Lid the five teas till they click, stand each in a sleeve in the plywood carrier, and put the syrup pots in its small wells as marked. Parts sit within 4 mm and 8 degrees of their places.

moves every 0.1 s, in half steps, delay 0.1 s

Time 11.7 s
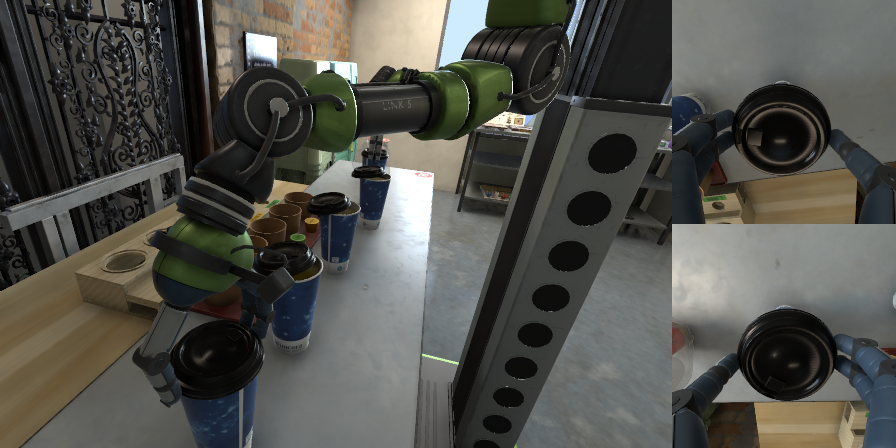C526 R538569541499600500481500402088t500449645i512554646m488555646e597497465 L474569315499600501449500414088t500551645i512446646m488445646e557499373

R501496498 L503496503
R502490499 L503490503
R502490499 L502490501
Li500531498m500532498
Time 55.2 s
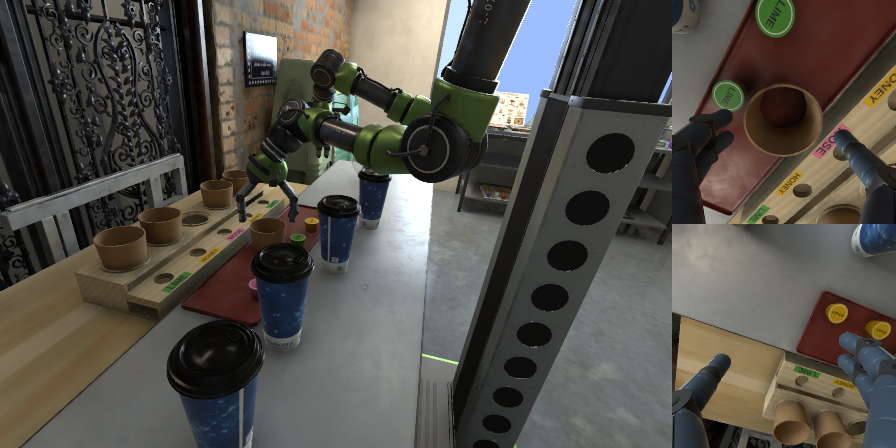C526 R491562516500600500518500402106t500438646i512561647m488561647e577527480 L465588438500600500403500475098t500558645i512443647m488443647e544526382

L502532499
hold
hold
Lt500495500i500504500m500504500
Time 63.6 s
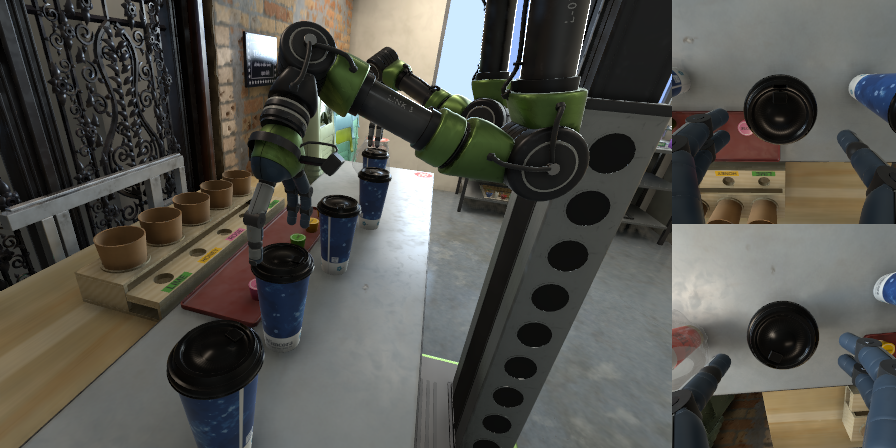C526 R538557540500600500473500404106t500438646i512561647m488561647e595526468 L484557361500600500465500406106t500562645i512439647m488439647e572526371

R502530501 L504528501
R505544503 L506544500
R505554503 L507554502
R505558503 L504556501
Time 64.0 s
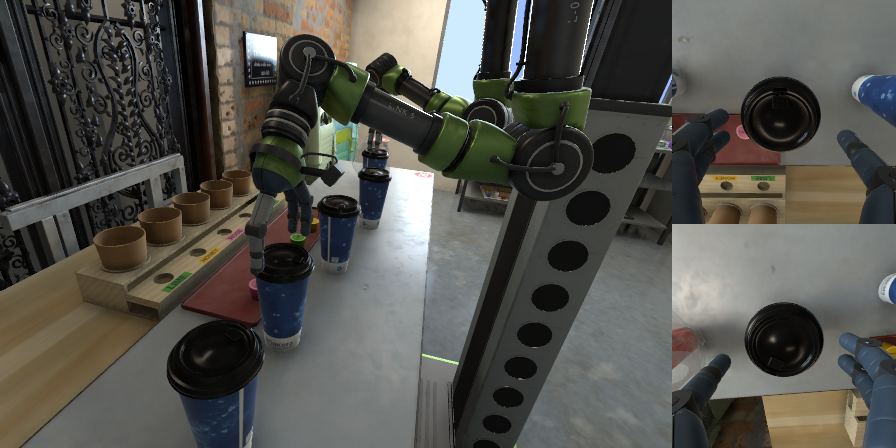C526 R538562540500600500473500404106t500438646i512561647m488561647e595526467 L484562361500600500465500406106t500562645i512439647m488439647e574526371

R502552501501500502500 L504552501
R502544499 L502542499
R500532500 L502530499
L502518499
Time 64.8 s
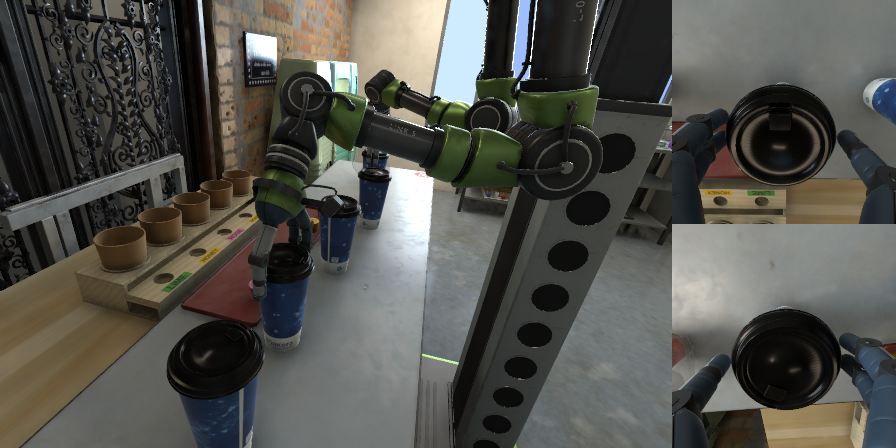C526 R538572541500600500473500404105t500438646i512561647m488561647e597526465 L485572361500600500465500406105t500562645i512439647m488439647e576525370

Rt500512500i500489500m500489500 Lt500488500i500511500m500512500
Rt500512500i500489500m500489500 Lt500488500i500504500m500512500
Rt500503500i500498500m500497500 Lt500496500m500502500
Rt500512500i500492500m500491500 Lt500488500i500510500m500509500
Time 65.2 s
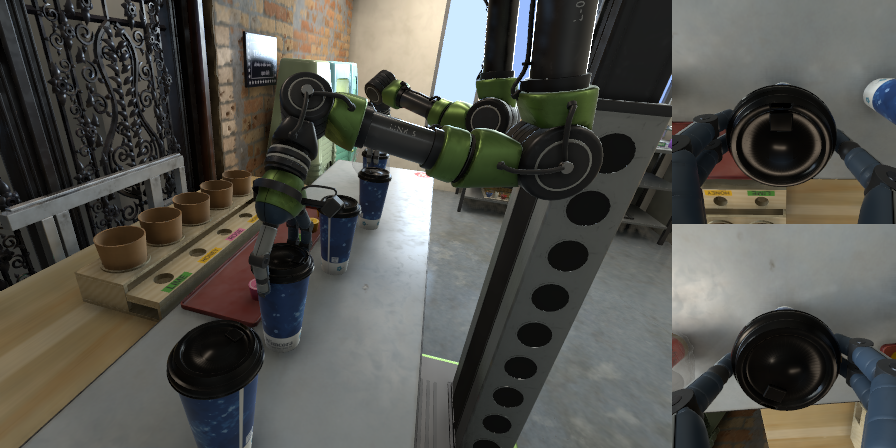C526 R539572541500600500473500404086t500448645i512551647m488552647e597526465 L485572361500600500465500406086t500551645i512447647m488449646e576525370

Rt500521499i500485500m500484500 Lt500479499i500517500m500516500
Rt500524498i500482500m500482500 Lt500477498i500518500m500518500
Rt500525497i500480499m500479499 Lt500475497i500521499m500521499
hold
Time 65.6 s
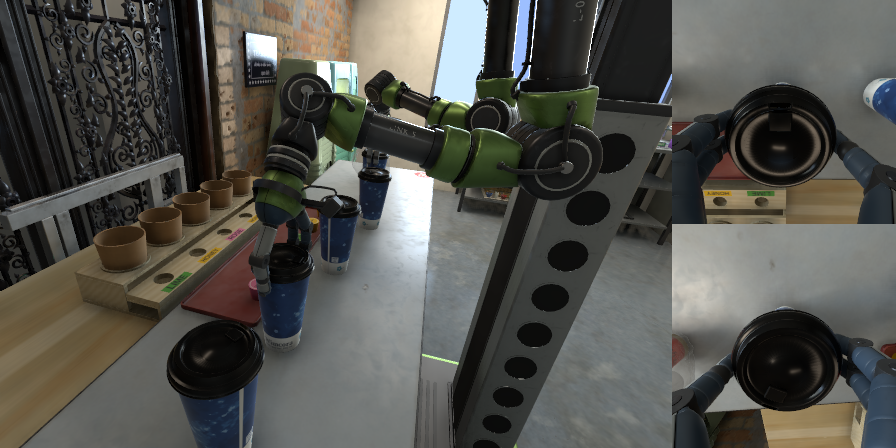C526 R538572541500600500473500404084t500450645i512551646m488551646e597526465 L485572361500600500465500406083t500549645i512449646m488449646e576525370

Rt500524498
Lt500476498
hold
hold
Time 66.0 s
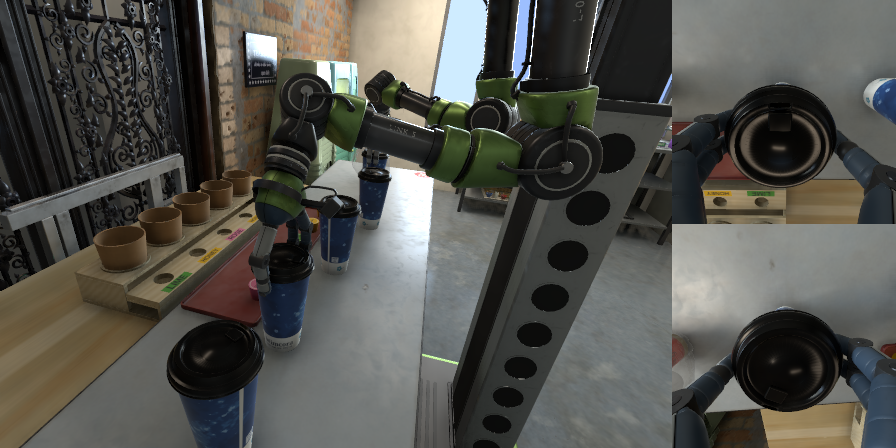C526 R538572541500600500473500404083t500451645i512550646m488551646e597526465 L485572361500600500465500406082t500549645i512449646m488450646e576525370

hold
hold
R502494499 L502494499
hold
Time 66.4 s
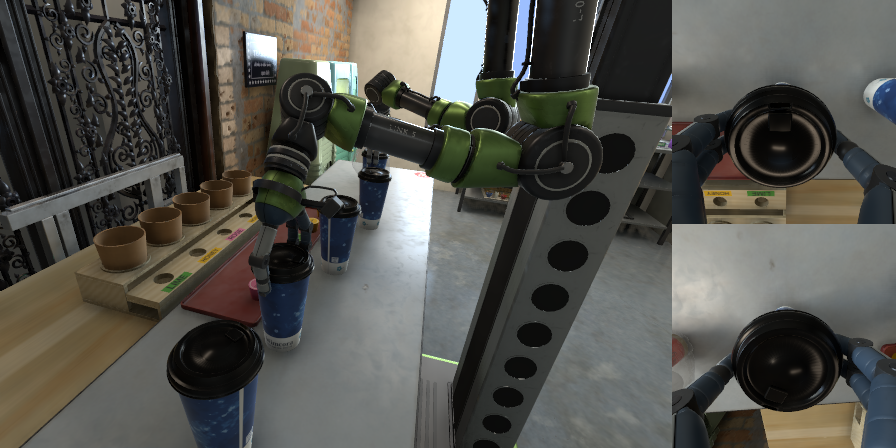C526 R538572541500600500473500404083t500451645i512550646m488551646e597526465 L485572361500600500465500406082t500549645i512449646m488450646e576525370

hold
hold
R502484499 L502486499
R501470498 L500476500
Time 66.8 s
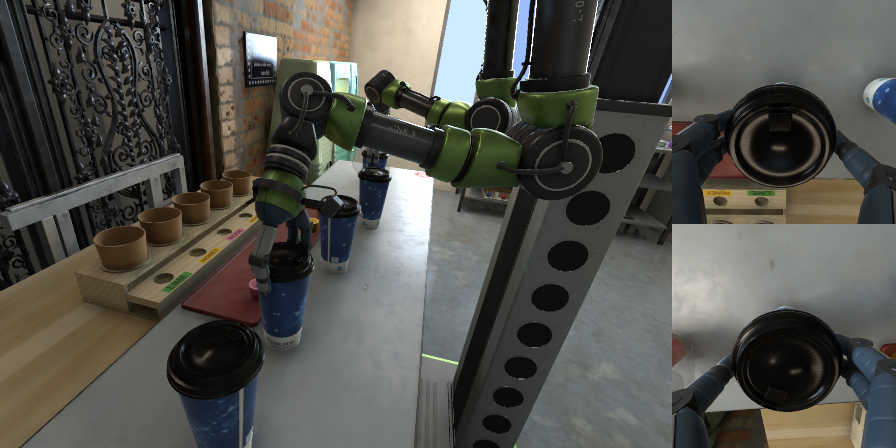C526 R538572541500600500473500404083t500451645i512550646m488551646e597526465 L485572361500600500465500406082t500549645i512449646m488450646e576525370

R497444497 L498454501
R488424493500498500500 L495434503
R458412482500488500500 L478416520500506500500
R426416470500478500500 L459412540500514500500
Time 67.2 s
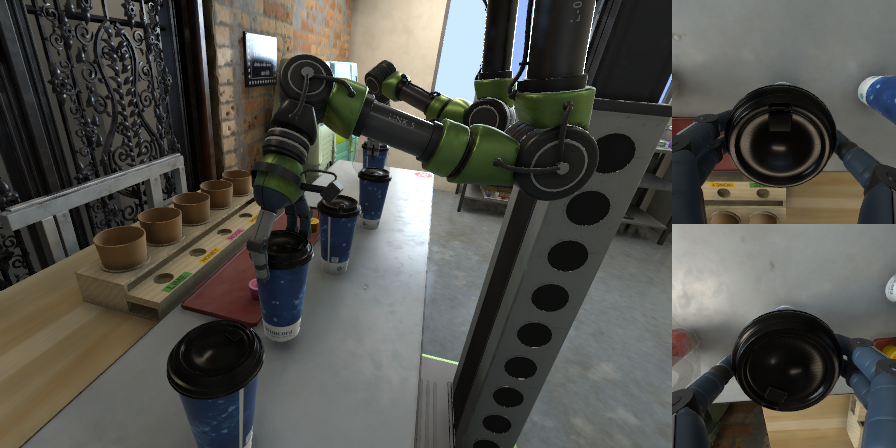C526 R537564540500600500474500403083t500451645i512550646m488551646e596526466 L484565361500600500465500406082t500549645i512449646m488450646e575525370

R396434457500470500500 L436426562500524500500
R377454449500468500500 L418444575500528500500
R368466446498466501500 L408460584500532500500
R366470444498466501500 L405468587500532500500
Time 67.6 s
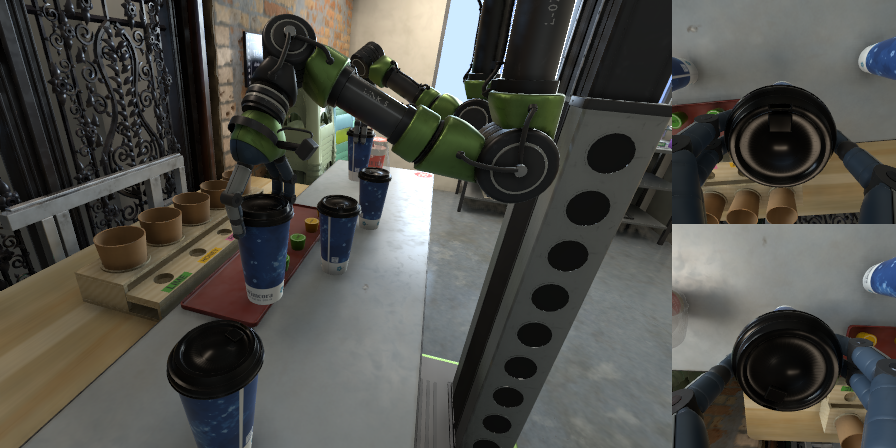C526 R521554534500600501489501401083t500451645i512550646m488551646e591527474 L474554371500600500454500411082t500549645i512449646m488450646e564527370

R366470444498464501500 L405470589500532500500
R367472444498464501500 L405468589501532502500
R367472444499464502500 L405468589502534501500
R367472444499466502500 L405468589502534501500
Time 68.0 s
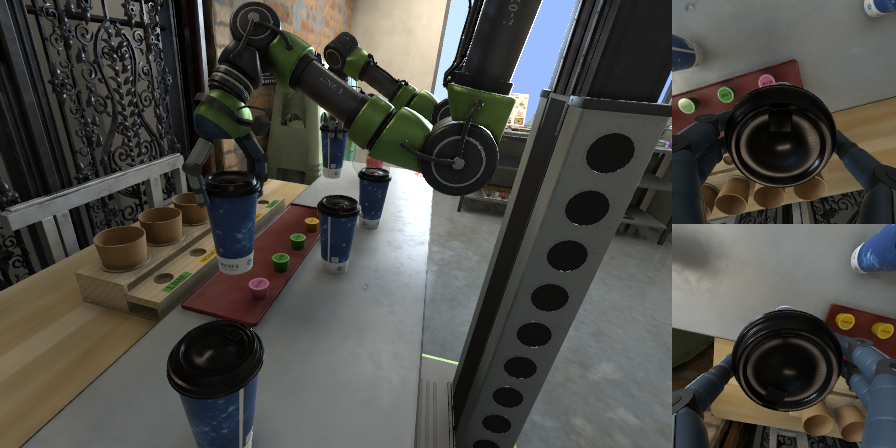C526 R499550525501600501508500400083t500451645i512550646m488551646e578528480 L458550385500600499439499421082t500549645i512449646m488450646e547527374

R367470444499466502500 L405468589502534499500
R366470444500466500500 L405468587501532502500
R366470444500464500500 L405470587501532502500
R366472446501464502500 L404472585502532501500
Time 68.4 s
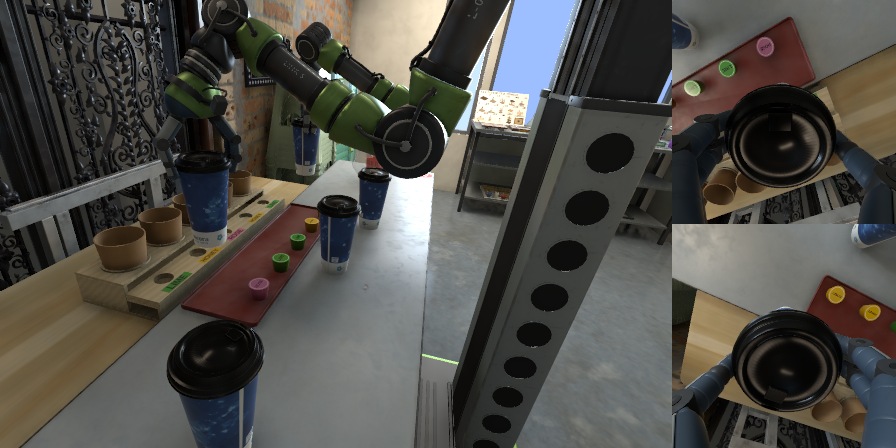C526 R478546516501600500527500404083t500451645i512550646m488551646e562525483 L442546399500600499425500433082t500549645i512449646m488450646e531524381

R365474451499464502500 L402476585502534501500
R365478457499466502500 L399478582502534501500
R361482466499466502500 L399484580501534502500
R361486474501466502500 L398488576501532502500
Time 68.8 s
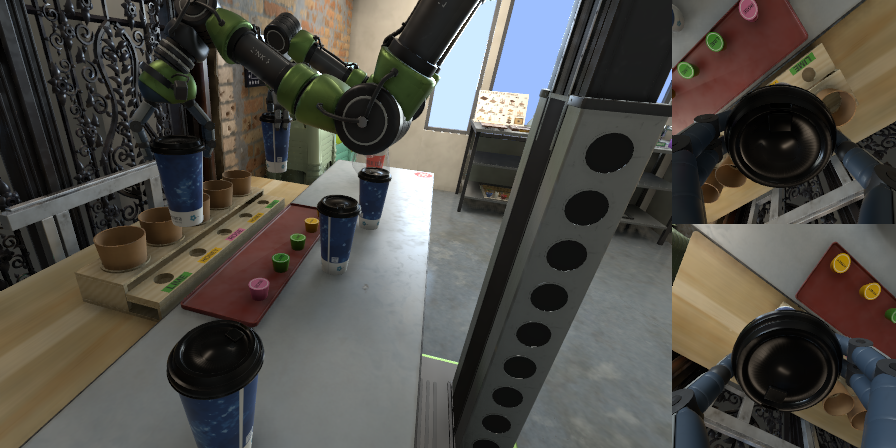C526 R459544510501600500543500410083t500451645i512550646m488551646e546520483 L428544411500600500416500446082t500549645i512449646m488450646e517518388

R369490482501468502500 L408492566501528502500
R385492489501472502500 L419494554502524501500
R416494493499478502500 L442494540502518501500
R443494496499484502500 L461494527501512502500
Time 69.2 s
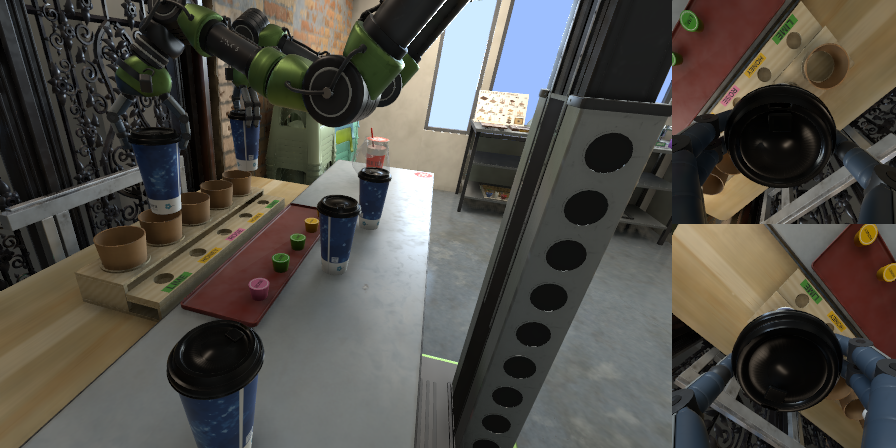C526 R435543506501600501560500420083t500451645i512550646m488551646e530512484 L411543423501600499407500462082t500549645i512449646m488450646e505510395

R471494499 L481494513501508502500
hold
hold
R502494501501500502500
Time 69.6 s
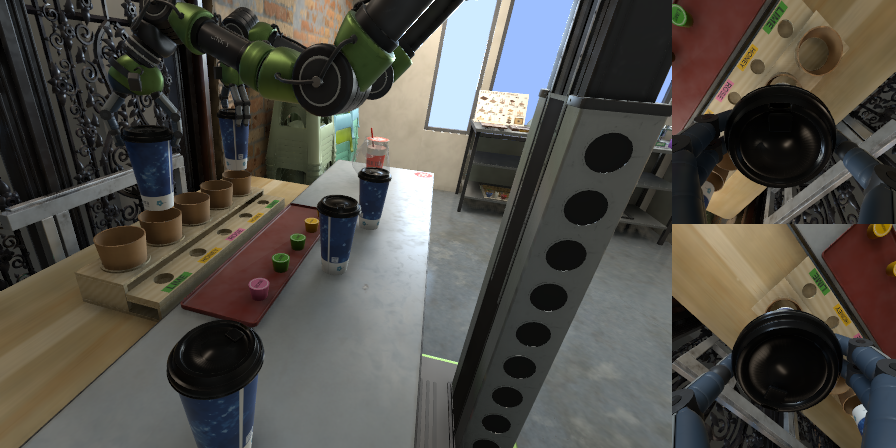C526 R429543506500600500564500423083t500451645i512550646m488551646e525508484 L407543426500600500406500466082t500549645i512449646m488450646e501507397

hold
hold
hold
R504496499
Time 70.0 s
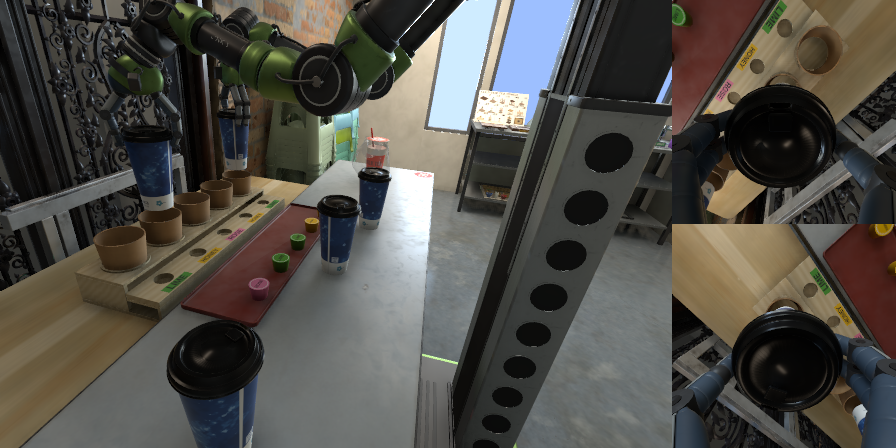C526 R429543506500600500564500423083t500451645i512550646m488551646e525508484 L407543426500600500406500467082t500549645i512449646m488450646e501507397

L506496498
hold
R504496499
hold
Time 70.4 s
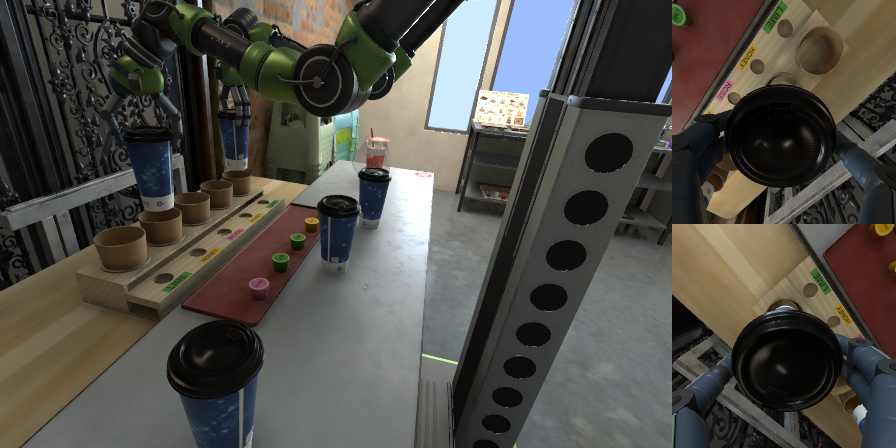C526 R429543506500600500564500423083t500451645i512550646m488551646e525508484 L407543426500600500406500467082t500549645i512449646m488450646e501507396

hold
hold
hold
hold
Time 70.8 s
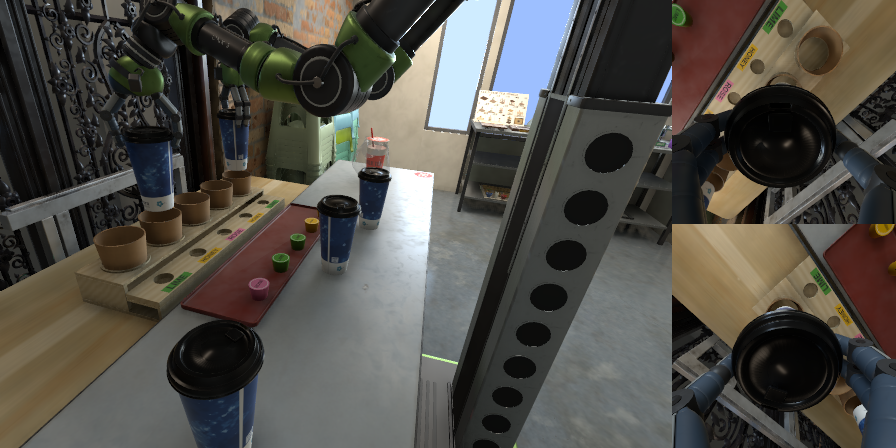C526 R429543506500600500564500423083t500451645i512550646m488551646e525508484 L407543426500600500406500467082t500549645i512449646m488450646e501507396

R504504499 L502502499
R504516499 L502516499
R502538499 L502538499
R502558501 L502558499
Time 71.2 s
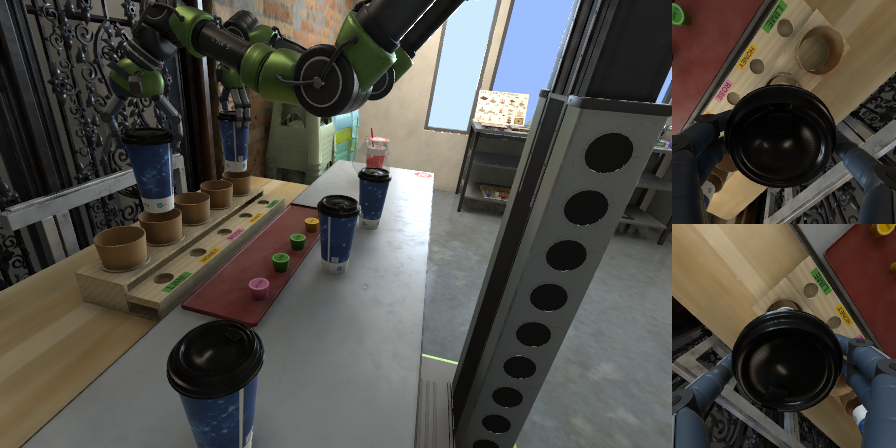C526 R429545506500600500564500423083t500451645i512550646m488551646e525508484 L407545426500600500406500467082t500549645i512449646m488450646e501507396

R502574501 L504574499
R504584501 L504584499
R504588499 L504588499
R504588499 L502588499
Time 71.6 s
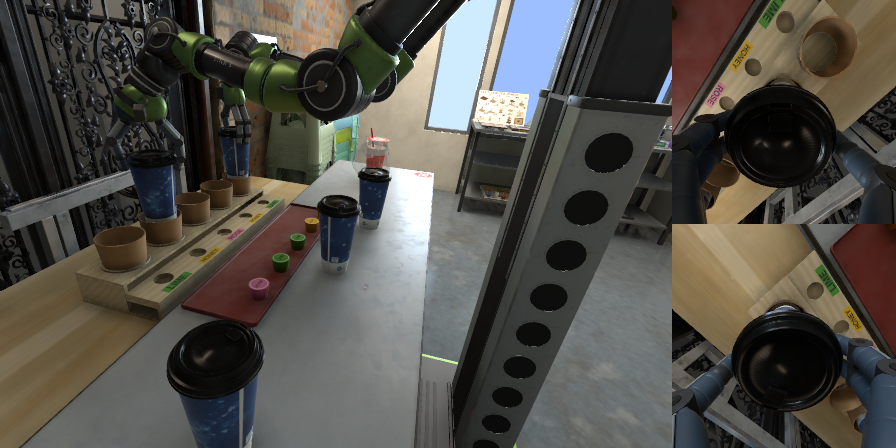C526 R429557506500600500564500423083t500451645i512550646m488551646e527509484 L407557426500600500406500467082t500549645i512449646m488450646e502508396

R503584497 L502584499
R504578499 L503578497
R504562499 L503562497
R504546499 L504544499
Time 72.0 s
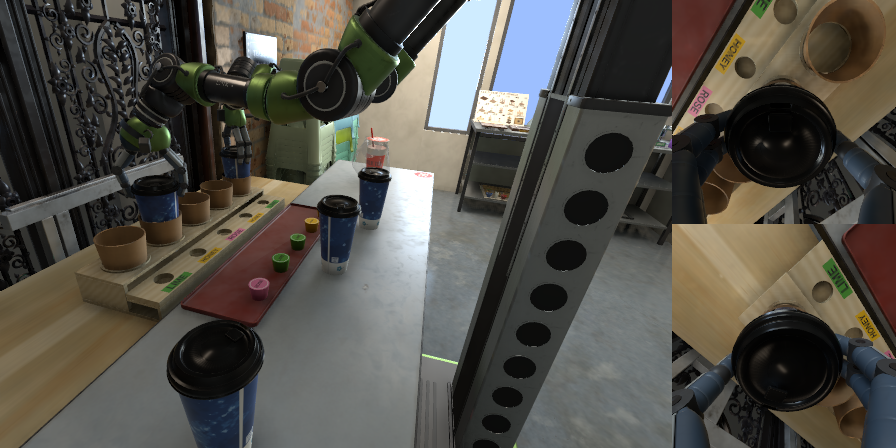C526 R429572506500600500564500423083t500451645i512550646m488551646e527509484 L407572426500600500406500467082t500549645i512449646m488450646e503508396

R502530499 L504530499
R502524499t500518499i500486500m500485500 L504522499t500482499i500515500m500515500
Rt500506500i500495500m500495500 L504514499t500494500i500505500m500505500
Rt500499500i500501500m500501500 Lt500501500i500499500m500499500
